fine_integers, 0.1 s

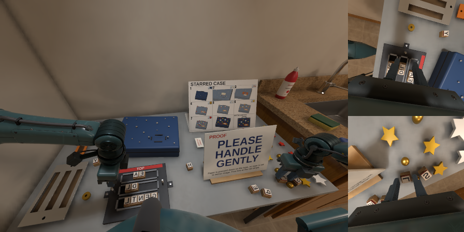R 279 -506 37, 0 -1 -100, -32 -95 1, 35. L 341 161 128, 1 28 -96, 100 -1 0, 35. Base. Camera 114 -14 550, 77 -12 -62, -16 -99 0
27925,-50599,3650,30934,-5031,-49,3469,34078,16122,12814,-20858,-20626,-2988,3469,0,0,0

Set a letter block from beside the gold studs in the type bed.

27925,-50598,3550,30928,-5036,-39,0,38883,19616,14140,-21378,-21129,-1960,3469,-8,0,-1
